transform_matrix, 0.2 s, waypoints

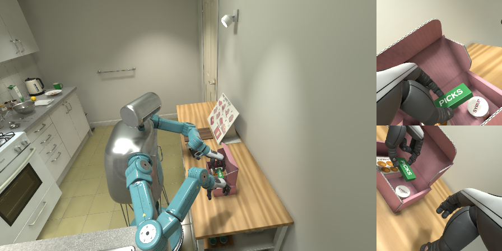R 440 -302 131, 0 0 -100, 97 25 0, 66, tips 15 6 124, 21 87 126, 4 87 125. L 502 -118 106, 12 -23 -97, -98 10 -15, 15, tips 16 -25 124, 15 -65 126, 7 -44 64. Base. Camera 268 -893 911, 7 85 -52, 99 -13 -6
right matrix: -0.253 0.968 -0.001 0.440 0.968 0.253 -0.001 -0.302 -0.001 -0.001 -1.000 0.131; gripper: 0.066; thumb: 0.015 0.006 0.124; index: 0.021 0.087 0.126; middle: 0.004 0.087 0.125
left matrix: -0.133 -0.984 0.119 0.502 -0.968 0.103 -0.229 -0.118 0.213 -0.145 -0.966 0.106; gripper: 0.015; thumb: 0.016 -0.025 0.124; index: 0.015 -0.065 0.126; middle: 0.007 -0.044 0.064
base: 0.000 0.000 0.000

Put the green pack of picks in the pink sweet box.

right matrix: -0.253 0.968 -0.001 0.440 0.968 0.253 -0.001 -0.302 -0.001 -0.001 -1.000 0.130; middle: 0.004 0.088 0.125
left matrix: 0.013 -0.989 0.146 0.516 -0.973 -0.046 -0.227 -0.122 0.231 -0.139 -0.963 0.098; gripper: 0.000; thumb: 0.016 -0.030 0.123; index: 0.015 -0.059 0.124; middle: 0.007 -0.044 0.066
